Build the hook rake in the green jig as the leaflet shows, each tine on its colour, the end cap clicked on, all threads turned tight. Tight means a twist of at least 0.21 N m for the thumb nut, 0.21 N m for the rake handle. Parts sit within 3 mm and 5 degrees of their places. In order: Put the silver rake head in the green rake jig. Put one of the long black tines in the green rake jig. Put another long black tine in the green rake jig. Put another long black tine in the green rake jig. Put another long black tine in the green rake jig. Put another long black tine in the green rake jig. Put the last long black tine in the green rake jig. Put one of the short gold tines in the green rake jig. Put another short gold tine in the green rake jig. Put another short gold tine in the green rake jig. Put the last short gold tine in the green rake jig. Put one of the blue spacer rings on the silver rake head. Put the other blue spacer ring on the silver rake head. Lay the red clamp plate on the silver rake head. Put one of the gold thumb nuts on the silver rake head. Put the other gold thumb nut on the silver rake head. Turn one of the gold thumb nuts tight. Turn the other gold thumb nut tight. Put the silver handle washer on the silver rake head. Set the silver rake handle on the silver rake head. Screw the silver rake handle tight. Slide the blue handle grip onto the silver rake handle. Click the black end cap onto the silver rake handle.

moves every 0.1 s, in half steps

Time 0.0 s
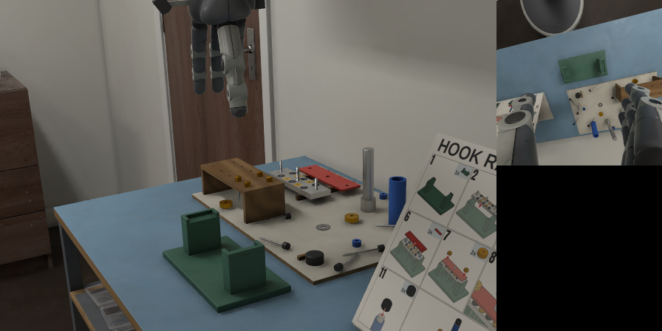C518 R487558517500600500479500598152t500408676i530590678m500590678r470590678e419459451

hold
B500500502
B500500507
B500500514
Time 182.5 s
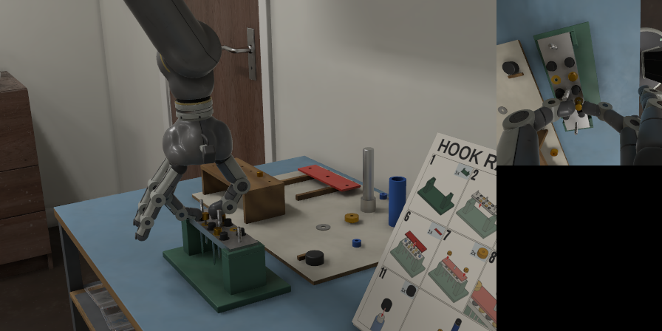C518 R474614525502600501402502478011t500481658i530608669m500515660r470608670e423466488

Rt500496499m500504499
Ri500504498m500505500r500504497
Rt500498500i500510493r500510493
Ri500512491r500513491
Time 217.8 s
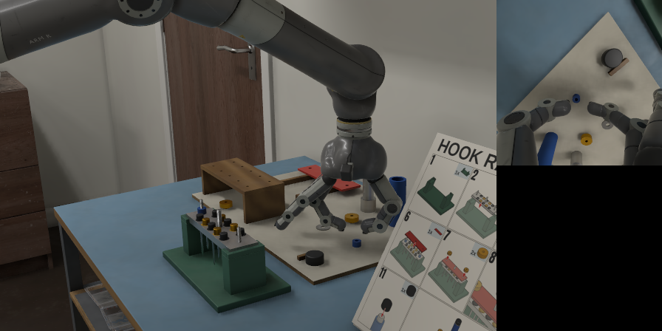C518 R538628539499600500405499531026t500474658i530624657m500523660r470623659e459515502

R503502500
hold
hold
hold
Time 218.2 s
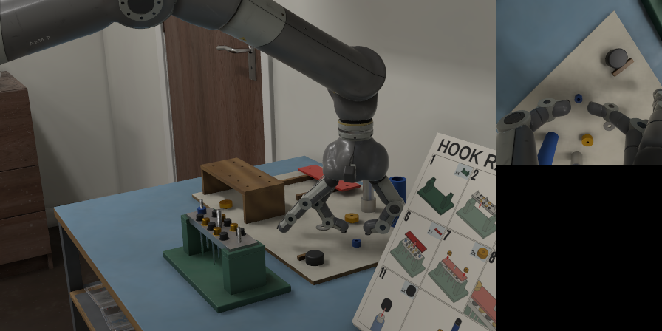C518 R539629539500600500404500529026t500474658i530624657m500523660r470623659e459516503

R500516500
R500532500
R500532500
R500522500
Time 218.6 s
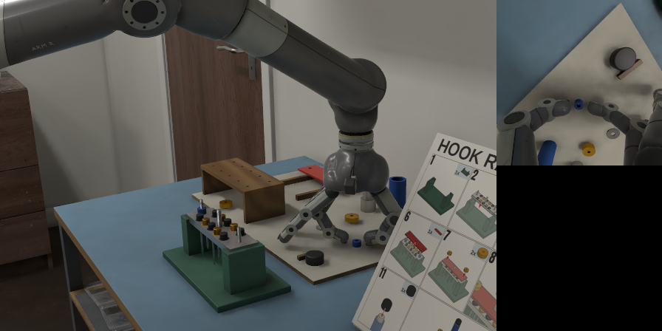C518 R539635539500600500404500529026t500474658i530624657m500523660r470623659e460519503

R500512500
hold
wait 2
Rt500505500m500496500r500502498
R499502502
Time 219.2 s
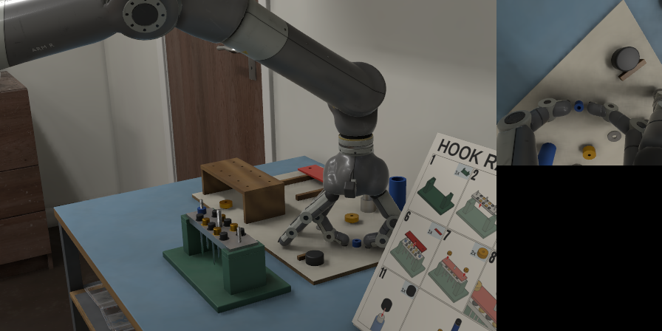C518 R539636539500600500404500529022t500476658i530624657m500522660r470622659e460520503

Rm500496500
Rt500503500m500496500
Rt500503500m500496500
Rm500496500
Rt500503500m500496500
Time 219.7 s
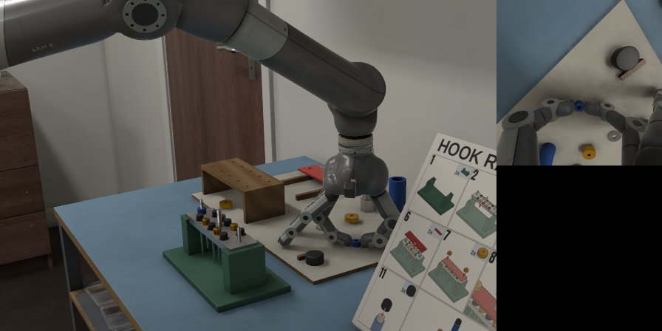C518 R539636539500600500404500529014t500480658i530624657m500517660r470622660e460520503

Rt500499500i500500501m500499500
Rt500500499i500495505m500497498r500499501
R500494500i500493506r500496503
R500484500t500502499i500493506m500496499r500495504
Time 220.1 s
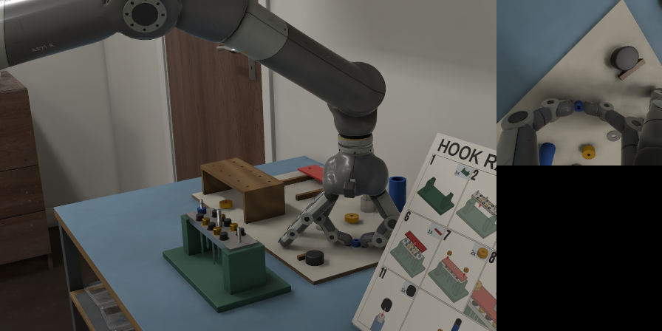C518 R539635539500600500404500529013t500480657i530621660m500516659r470621661e460520503

R497472497500498500500i500493505r500495504
R492462494500494500500i500493505r500494505
R477448484500490500500t500503499i500493505r500494504
R460436473500486500500i500493505r500497502
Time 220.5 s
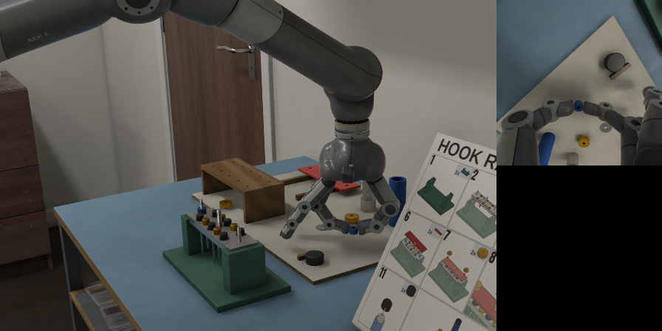C518 R537627537500600500403500525012t500480657i530613666m500515660r470614666e457512500

R448432462500482500500i500494504e465422448
R439436458500482503500r500497502e459424446
R436442455500482503500
R432444454500482503500
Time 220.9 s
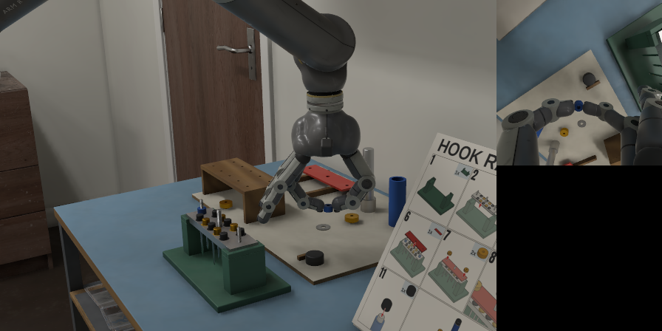C518 R524613528501600500401501511012t500480657i530607670m500515660r470610668e448493489

R427448453500484503500i500498501r500498501
R427452450500484503500
R425458449500482503500
R424464448499482502500r500498501
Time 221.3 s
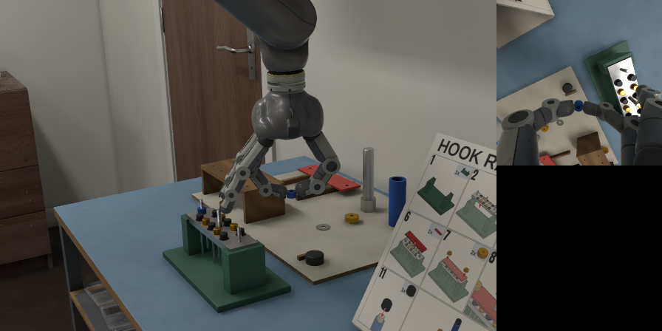C518 R508602518501600500400501498012t500480657i530605671m500515660r470608669e434478481

R425476449499484502500
R430486453500484503500e444468462
R439506461500484503500e461488453
R450528467500486503500e481504456
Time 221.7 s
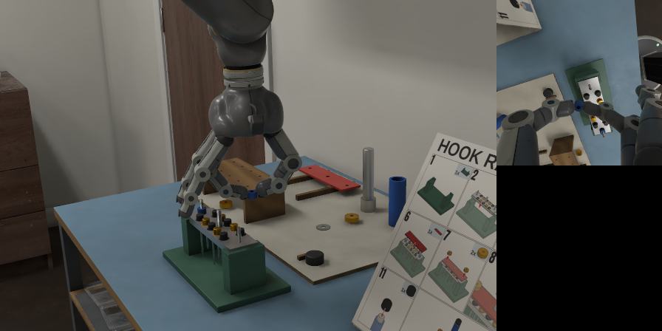C518 R492600507501600500401501485012t500480657i530605671m500515660r470607670e422470473

R468542479500488503500e501514467
R488544490502492501500
R497532497500496500500
hold
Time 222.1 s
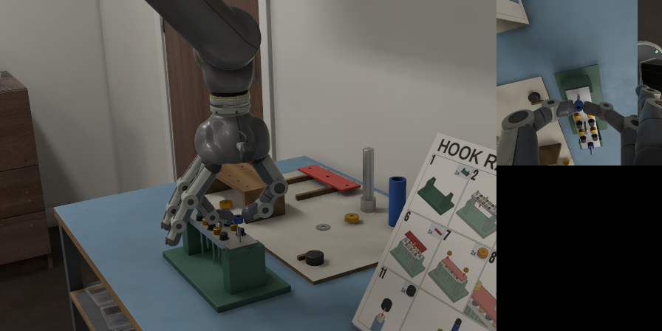C518 R488608504500600500402500479012t500480657i530605671m500515660r470607670e423473468

hold
hold
R501506498
R502512501
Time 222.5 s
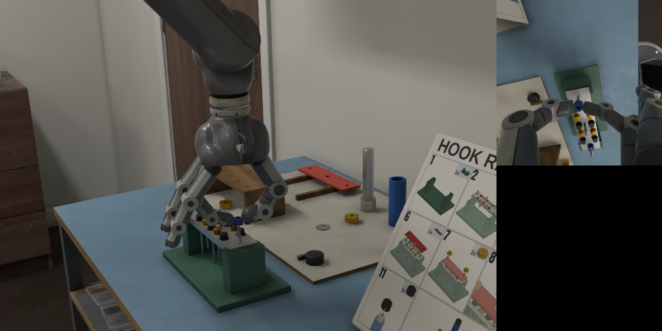C518 R488609504500600500402500479012t500480657i530605671m500515660r470606670e424474468

R502514501
R500512500
R500516500
R500520500
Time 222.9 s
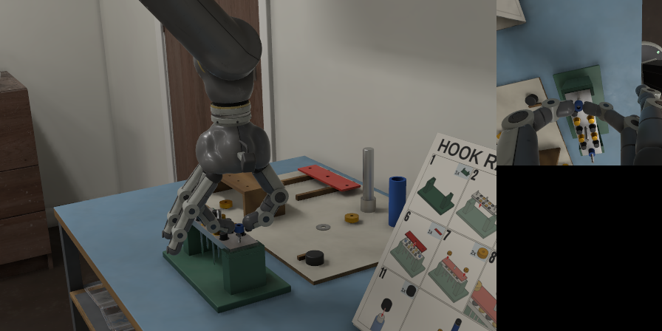C518 R488612504500600500402500479012t500480657i530605671m500515660r470606670e426475468

R500520500
R500518500
hold
R500504500
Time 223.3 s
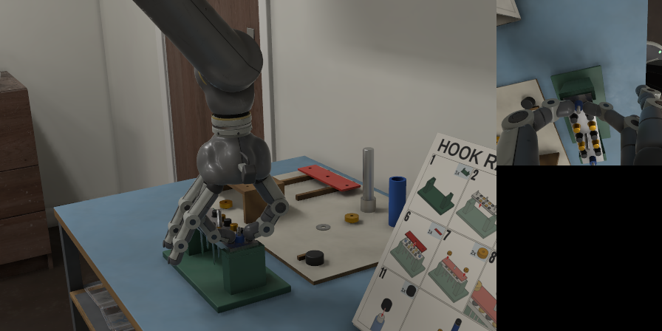C518 R488616505500600500402500479012t500480657i530605671m500515660r470606670e428477468

hold
hold
Rt500502500
Rt500501500m500499500
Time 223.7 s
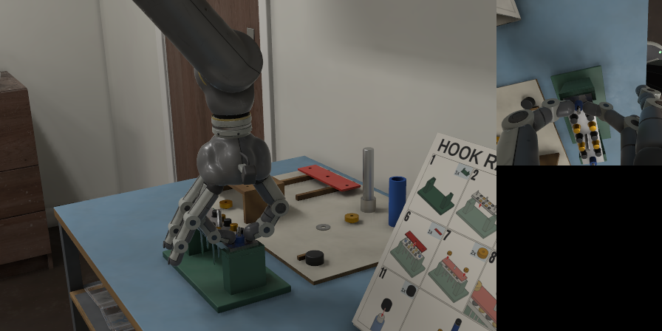C518 R488616504500600500402500479012t500480658i530605671m500515660r470606670e428477468

Rt500499500m500501500
Rt500498500m500502500
Rt500496500m500504500
Rt500495500m500504500
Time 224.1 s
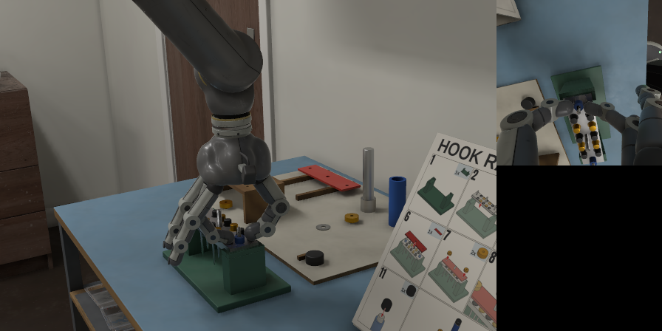C518 R488616504500600500402500479017t500478658i530605671m500518660r470606670e428477468

Ri500509494m500505500r500509494
Rt500498500i500514490r500513491
Ri500515489r500514490
Ri500511491r500510492
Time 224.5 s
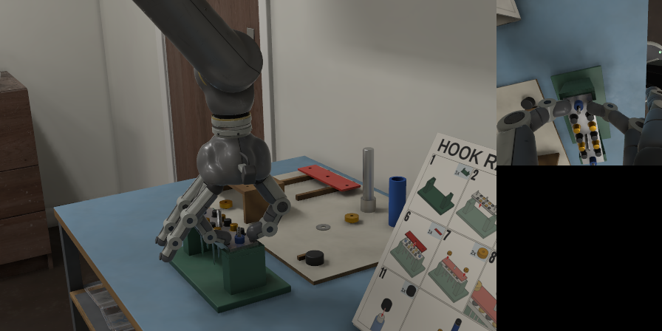C518 R488616504500600500402500479024t500475658i530619662m500522660r470619662e428477468

R500496500i500507494r500506495
R500478500r500504497
R500460500i500503498
R499454502r500501499
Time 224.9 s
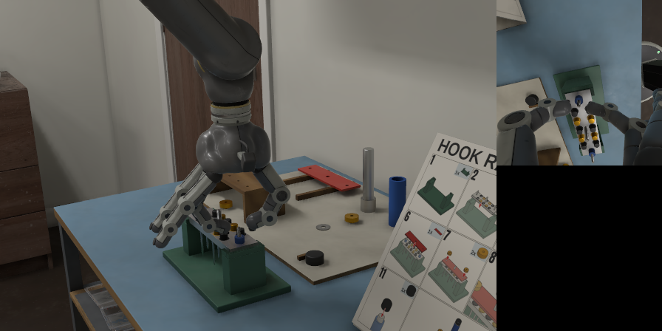C518 R488610505501600500402501479024t500475658i530625657m500522660r470624657e425475468

R500460500
R500476500
hold
hold
hold
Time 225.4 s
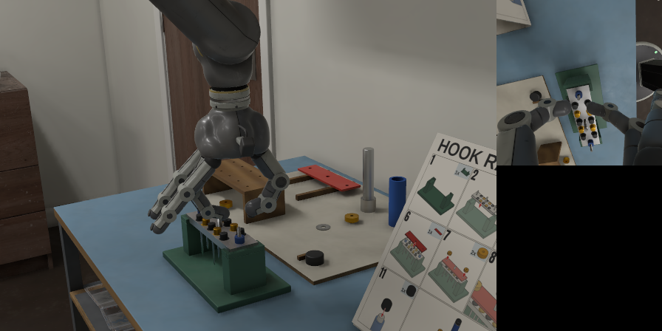C518 R488606505500600500402500479024t500475658i530625657m500522660r470624657e422472469

hold
Rt500493508i500495504m500508507r500496504
Rt500474518i500484512m500529518r500485511
Rt500450520i500473518m500546519r500475517
Rt500444512i500472517m500553511r500476516
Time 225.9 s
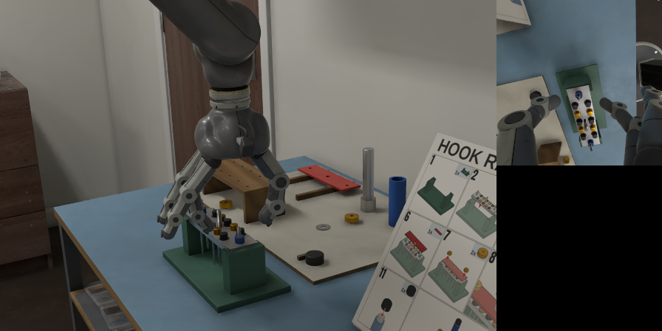C518 R488606505500600500402500479089t500444678i530606670m500557680r470607670e422472469

Ri500479511m500537502r500479511
Rt500474497
Rt500487497m500512498
hold
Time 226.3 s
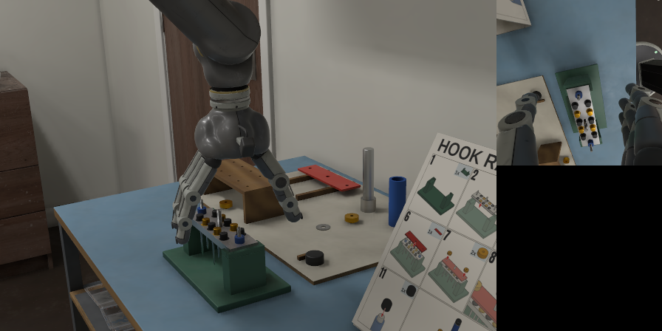C518 R488606505500600500402500479152t500410677i530591678m500585679r470591678e422472469

R500498500500502500500
R502490507500514500500
R506480518500528500500
R512478539500540500500
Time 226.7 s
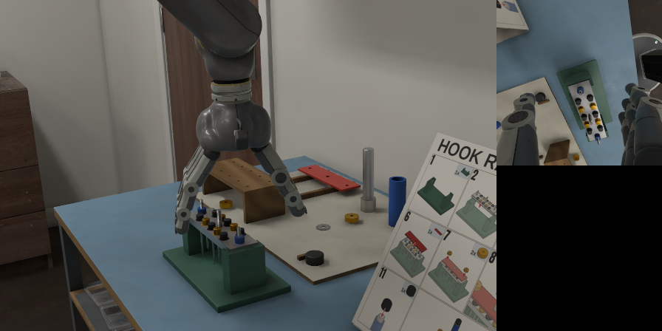C518 R489603506500600500401500490152t500407676i530591678m500591678r470590678e422471471

R518482556500548500500
R522486567500552500500
R523488573500554500500
R525492577501554498500
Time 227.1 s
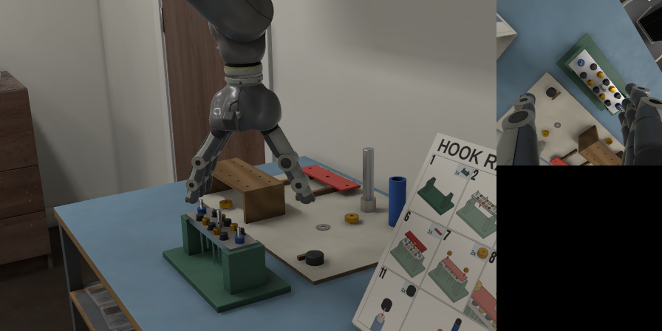C518 R494600523501600500406501534152t500407676i530591678m500591678r470590678e426471481

R525496580501552498500
R524498582501552498500
R525498583501552498500
R526498581501552498500
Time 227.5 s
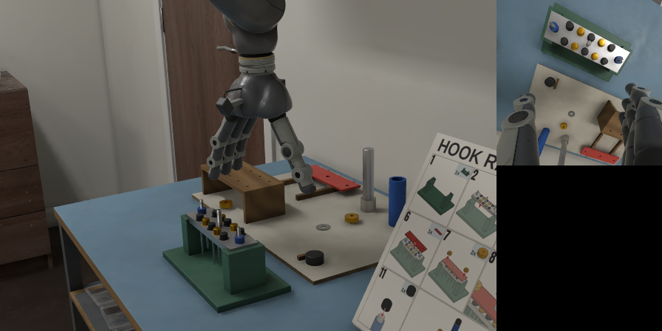C518 R499599538501600500424501565152t500407676i530591678m500591678r470590678e432473493

R526502581503554500500
R527504584503552500500e528526551
R527504584501552498500e527528553
R527504584501552498500
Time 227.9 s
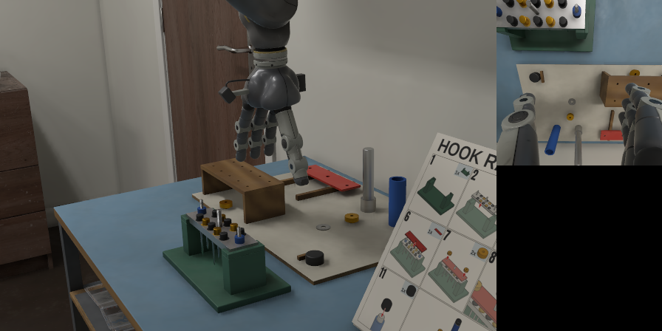C518 R506600559501600501462500592152t500407676i530591678m500591678r470590678e438479505

R527504584501554498500
R527506584501554498500
R525508583503552500500
R525510583503552500500
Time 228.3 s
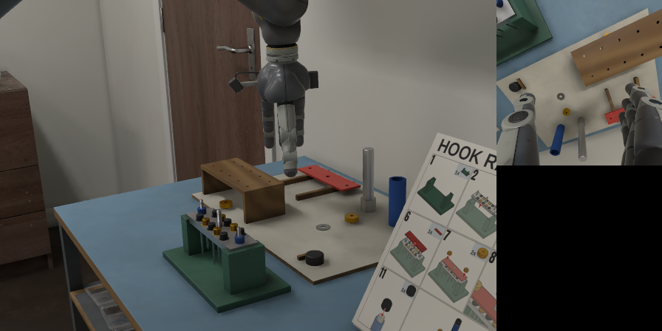C518 R511601576501600501498499600152t500407676i530591678m500591678r470590678e442487519

R526510581503552497500
R526512581503552497500
R525512580503552500500
R523514579503552500500
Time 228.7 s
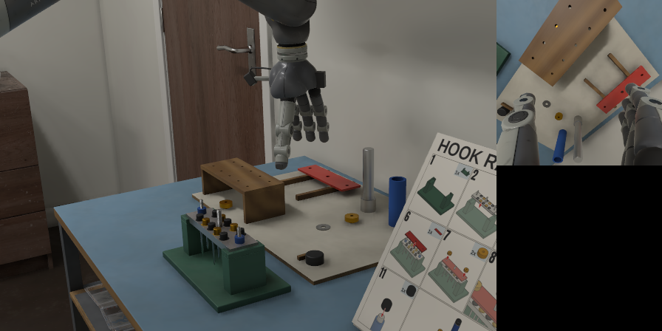C518 R517604594502600501538498592152t500407676i530591678m500591678r470590678e445498534

R525518577504552498500
R524520574504552498500
R524522569501552498500
R519526559501550498500
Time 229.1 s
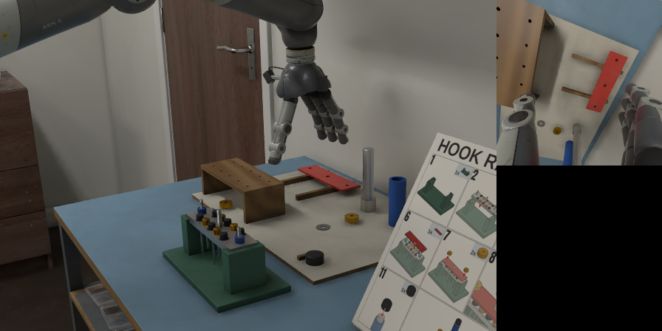C518 R522608610503600501572497569152t500407676i530591678m500591678r470590678e446515549

R515530548504546498500
R511534527504534498500
R505538509501520498500
R502544504
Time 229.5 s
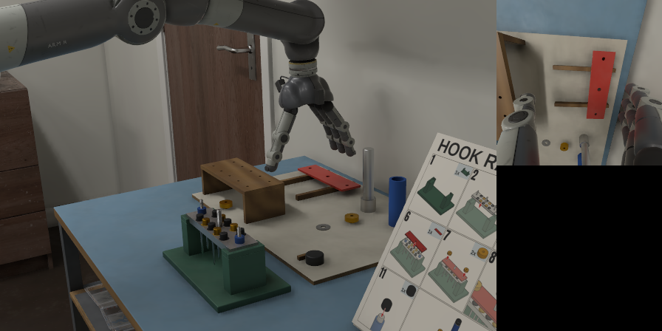C518 R524616617503600502588496547152t500407676i530591678m500591678r470590678e445529556

R502546501
R501530498
R501508498
hold
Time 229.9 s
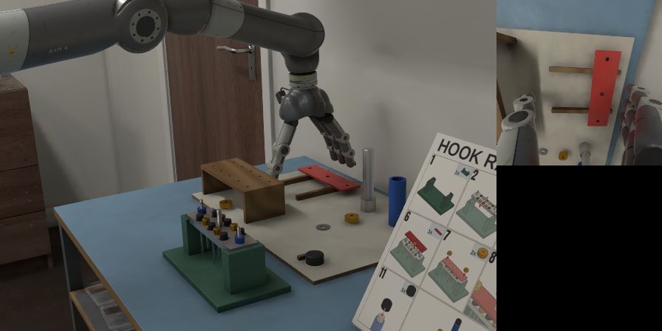C518 R524622617504600502588496547152t500407676i530591678m500591678r470590678e446533556

hold
R499520502
R499536502
R499538502
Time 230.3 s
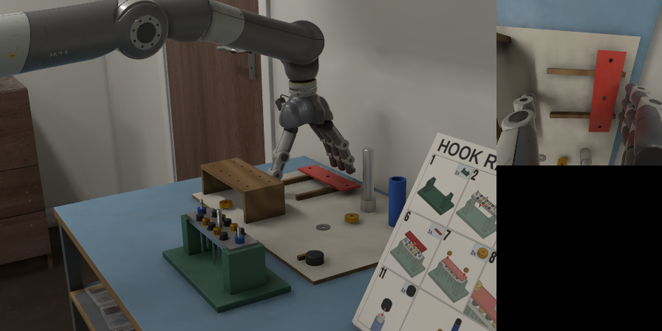C518 R524627617504600502588496547152t500407676i530591678m500591678r470590678e446536556

R502526501
R500512500
R500504500
hold
hold
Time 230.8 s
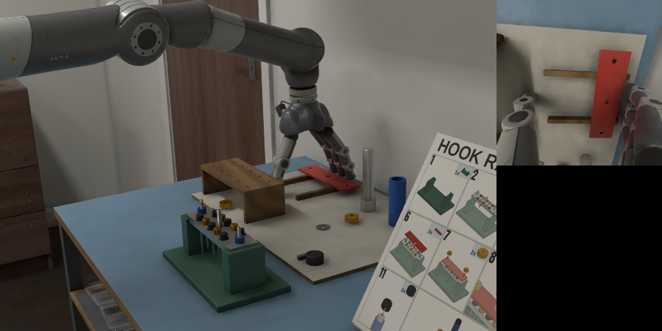C518 R524630617504600502588496547152t500407676i530591678m500591678r470590678e446538557

Rt500505500i500496500m500496500r500496500
R498500499i500495500m500495500r500495500
Ri500495500
Rt500503499i500496500m500496500r500496500
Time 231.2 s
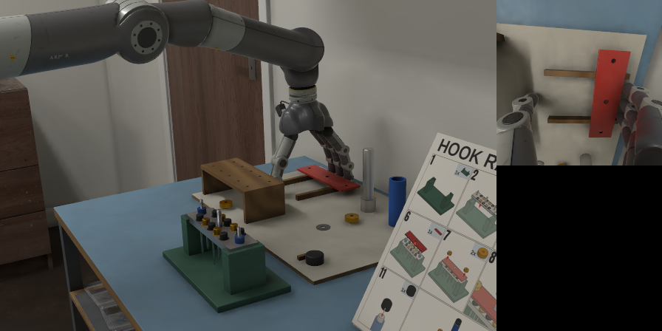C518 R524630617504600502588495547150t500412677i530585678m500586678r470585678e446537557

R497500500t500503499i500495500m500496500r500496500
R496500499500500503500i500495500m500496500r500496500
Rt500503500i500496500m500496500r500496500
Rt500503500i500496500m500496500r500496500
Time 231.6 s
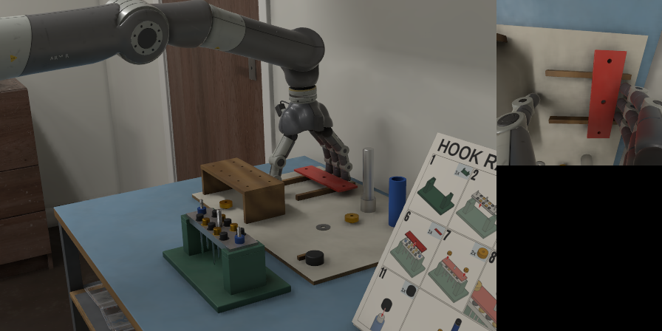C518 R524630617503600502588496547142t500415676i530580678m500581679r470581678e446538556

Rt500504500i500496500m500496500r500496500
R498500499i500496500m500497500r500496500
Rt500503500i500496500m500497500r500496500
R498500499t500503500i500496500m500497500r500496500
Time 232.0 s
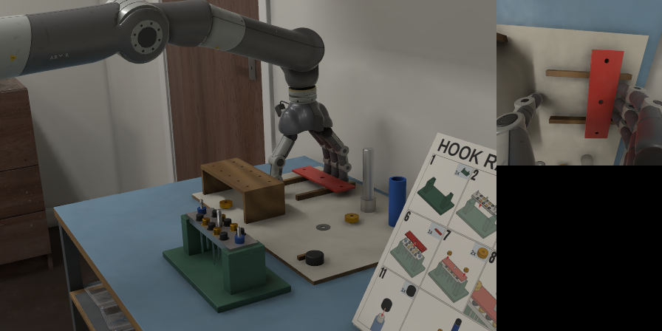C518 R523630617503600502588496547133t500420676i530575678m500576679r470576678e446537556

R498502499t500503500i500496500m500497500r500496500
R498500499t500504500i500496500m500497500r500496500
R498500499t500504500i500495500m500497500r500496500
R498500499i500495500m500497500r500496500
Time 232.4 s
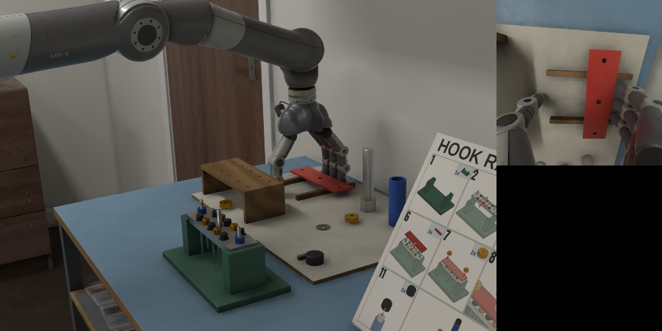C518 R523630617503600502588496547125t500424676i530570678m500573679r470571678e446536556

Rt500503500i500495500m500497500r500496500
R498500499t500503500i500495500m500496500r500496500
R498500499499500502500t500504500i500495500r500495500
R498500499t500504499i500495500m500496499r500495500
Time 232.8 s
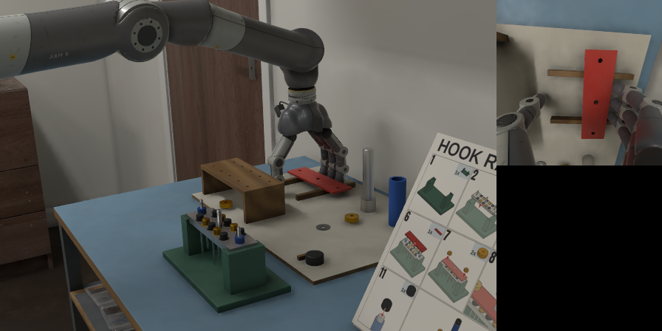C518 R523630617502600502588497547119t500427676i530566678m500569679r470567678e446537556

Rt500504499i500495500m500496499r500495500
R498500499t500503500i500495500m500496500r500495500
Rt500504500i500495500m500495500r500495500
R498500499t500504500i500495500m500494500r500495500
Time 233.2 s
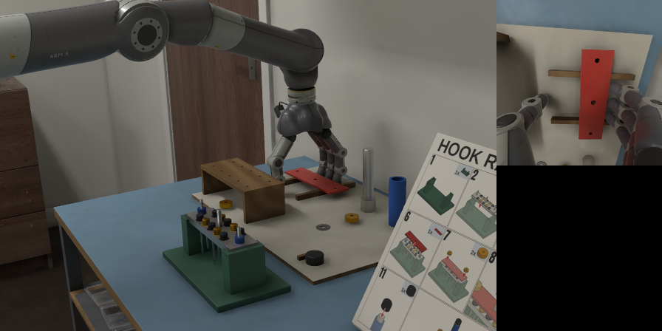C518 R523630617502600502588497547109t500432676i530560678m500563678r470561678e446536556

R496500499t500505500i500495500r500495500
Rt500504500i500495500m500495500r500495500
Rt500504500i500495500m500494500r500495500
Rt500505500i500495500m500494500r500495500
